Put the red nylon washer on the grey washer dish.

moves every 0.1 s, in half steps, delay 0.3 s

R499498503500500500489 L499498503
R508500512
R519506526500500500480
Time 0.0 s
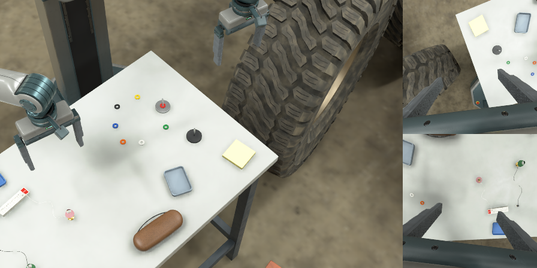C556 R418827444500600500416500446128e341771480 L539810522500600500416500445128e560754604

R539514550
R558522572500500500489
R573528592
R583534603500500500489
R587536607e563506488
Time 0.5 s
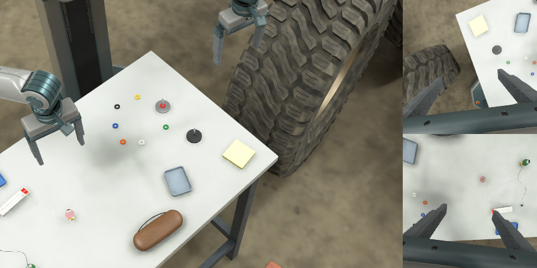C556 R422829448500600500416500446095e342771480 L539810522500600500416500445128e559754604

R587536607500500500489
R587538607
R585538608502500499489
R585540608
R585540608501500497489
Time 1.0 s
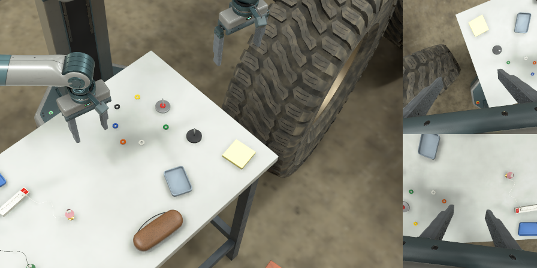C556 R439836469499600499416499446073e353773478 L539810522500600500416500445128e559754604

R585542608e602518501
R585544608502500499489e604518505
R585544606 L499498503
R586546604500498500492
R583550603
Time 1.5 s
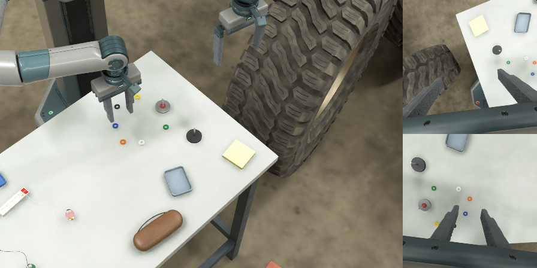C556 R457845491500600500416500446040e371776477 L539810522500600500416500445128e560754604

R583554603
R579558598501500497500
R572562592
R556560573
R537552551
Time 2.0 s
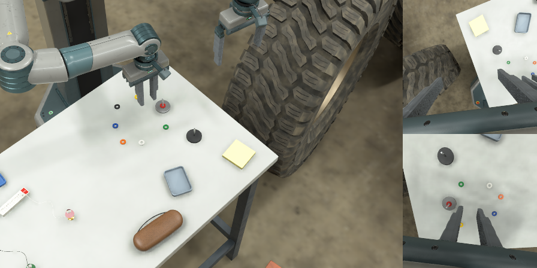C556 R475856513499600500416499445032e395781480 L539810522500600500416500445128e559754604

R519536526
hold
R499506503
hold
hold
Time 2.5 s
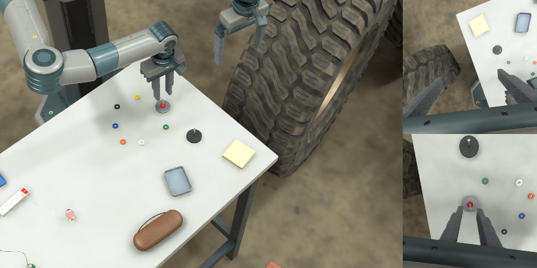C556 R485867525499600500416499445032e411789485 L539810522500600500416500445128e559754604

hold
hold
hold
R496496502
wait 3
R496500500
R496514500
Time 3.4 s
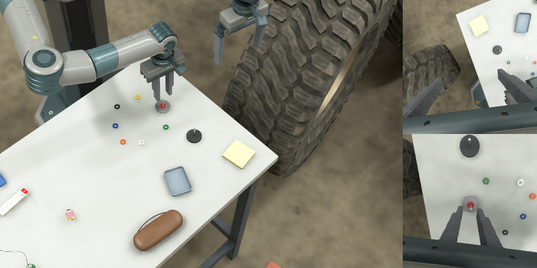C556 R485867525500600500416500445032e411790485 L539810522500600500416500445128e559754604

R496532500
R496550500e501528502
R497558499
R497554499
R498542501
R496528502
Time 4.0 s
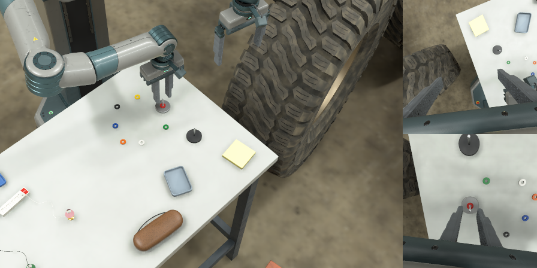C556 R485872525500600500416500445032e410792485 L539810522500600500416500445128e559754604

R496516500
R496508502
hold
R498500501
R498498501500500500480
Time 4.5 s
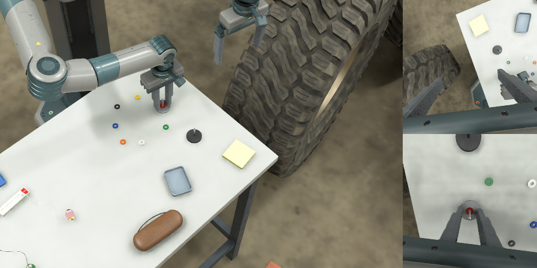C556 R485880525500600500416500445032e411797486 L539810522500600500416500445128e559754604

hold
R498498501
hold
hold
R498498501500500500493
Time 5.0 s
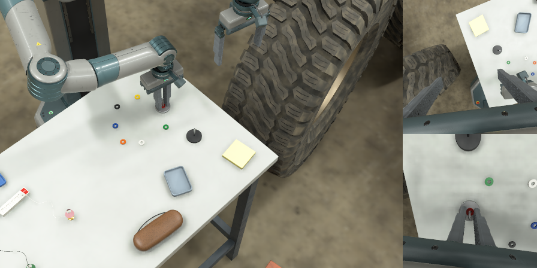C556 R485881525500600500416500445018e411797486 L539810522500600500416500445128e559754604

R498498501500500500504
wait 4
R496488502
R496474502
R498454501
R498440501
R497434499
R498438501
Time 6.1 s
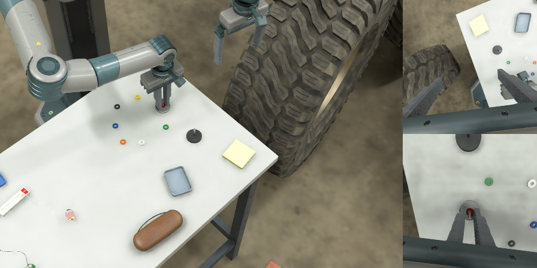C556 R485880525500600500416500445018e411796486 L539810522500600500416500445128e559754604

R498456501
hold
R496492502
hold
hold
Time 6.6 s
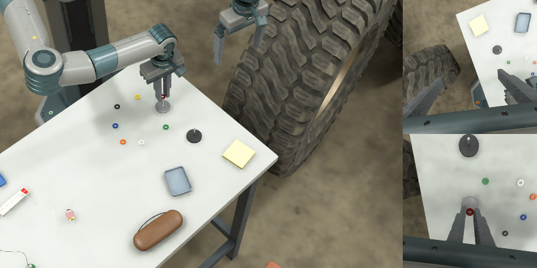C556 R485868525500600500416500445018e410789485 L539810522500600500416500445128e559754604

R500498485
R504498465
R511498433
R518498406
R520500382
R522500371
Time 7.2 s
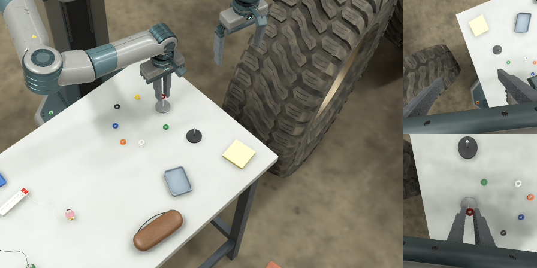C556 R485867523500600500416500445018e410789485 L539810522500600500416500445128e559754604

R521498365
R523498364
R525498363
R525500363
R523502364
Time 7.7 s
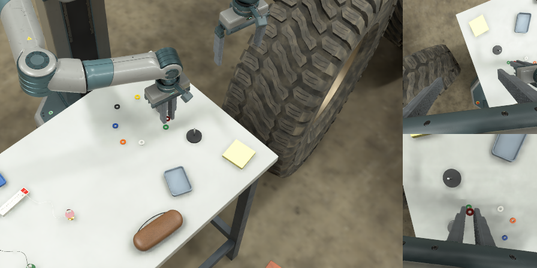C556 R490867499499600501416500445018e407789484 L539810522500600500416500445128e559754604

R524508366
R521522375
R517536390
R511544424495500498500
R506542455
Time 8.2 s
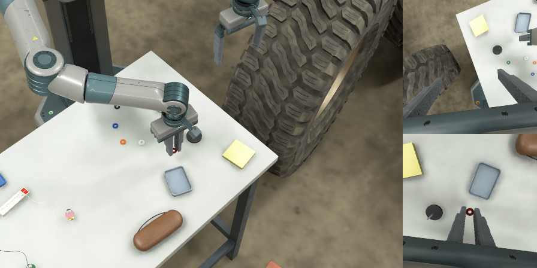C556 R495868471499600502416500445018e412791486 L539810522500600500416500445128e559754604

R501528482
R498512496497500499500
hold
R496500502
hold
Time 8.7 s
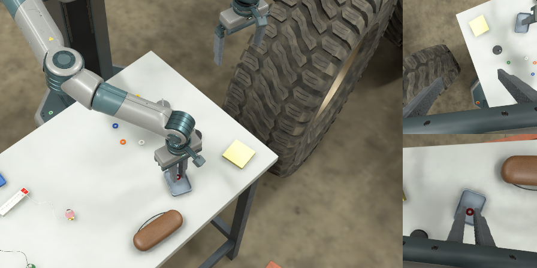C556 R498876455500600500416500445018e421796491 L539810522500600500416500445128e559754604

hold
R500510504
R500520504
R500526504
R499524503
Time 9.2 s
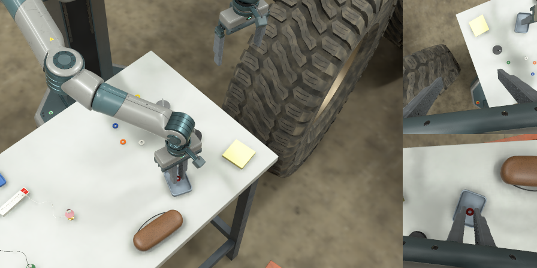C556 R498876454500600500416500445018e421797491 L539810522500600500416500445128e559754604

R496518502
R496512502
hold
hold
hold
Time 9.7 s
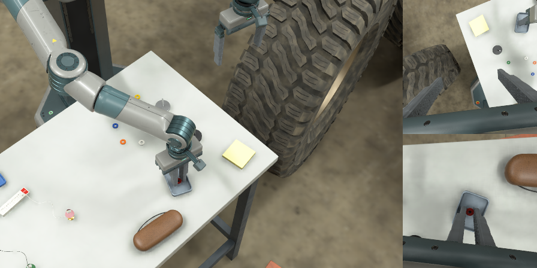C556 R499881455500600500416500445018e423799493 L539810522500600500416500445128e559754604

hold
hold
hold
R495498504
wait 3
R496498502502500499510
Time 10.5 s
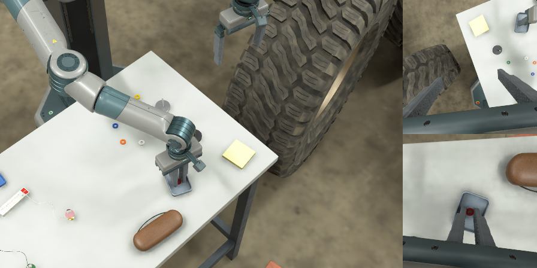C556 R499882455500600500416500445018e423800493 L539810522500600500416500445128e559754604

R496498502502500499507
hold
R497498503500500500500
R496494502
R496480502
R496458502
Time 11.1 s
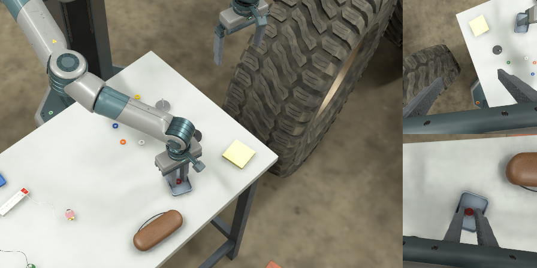C556 R499882455500600500416500445025e423800493 L539810522500600500416500445128e559754604

R496426502
R496400502500500500520
R496386502
R497392503
R497426503
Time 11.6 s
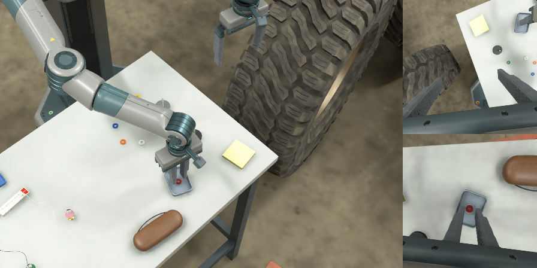C556 R499875455500600500416500445027e422797492 L539810522500600500416500445128e559754604

R497460503
hold
R496496502
hold
hold
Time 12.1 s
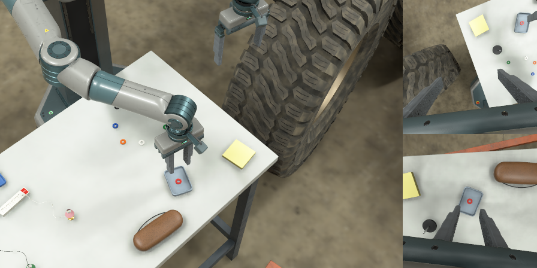C556 R499858455500600500416500445045e420787490 L539810522500600500416500445128e560754604

hold
hold
hold
hold
hold
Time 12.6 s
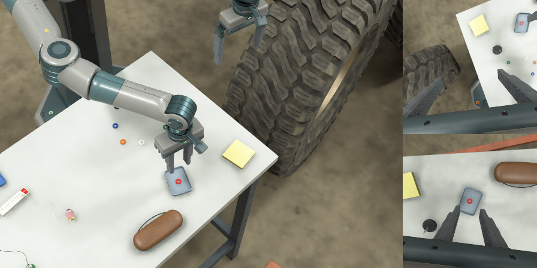C556 R499858455500600500416500445045e421787490 L539810522500600500416500445128e559754604

hold
hold
hold
hold
hold
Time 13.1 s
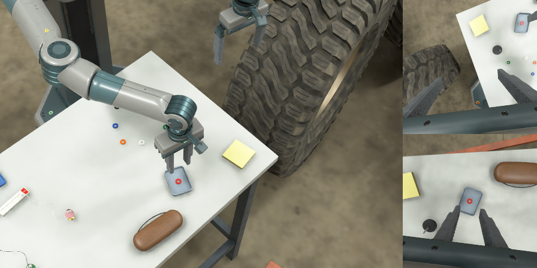C556 R499858455500600500416500445045e421787490 L539810522500600500416500445128e559754604

done
